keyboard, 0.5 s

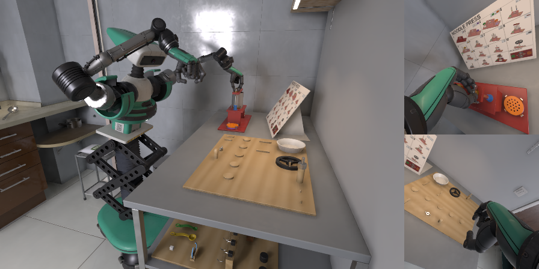R -43 119 858, 5 100 -2, 95 -6 -30, 17, tips 17 24 106, 17 70 108, 6 43 74, -10 40 66, -21 39 59. L 203 214 1362, 0 100 0, -93 0 -36, 8, tips 15 -36 124, 23 -60 125, 6 -58 125, -9 -40 63, -21 -39 57. Base. Camera 447, 0 35 94, 100 0 0

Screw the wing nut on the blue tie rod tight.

L> a2 w2 i1 e60 x8 thumb 0 -1 0 middle 1 1 0 ring 0 0 -3 little 0 0 -2
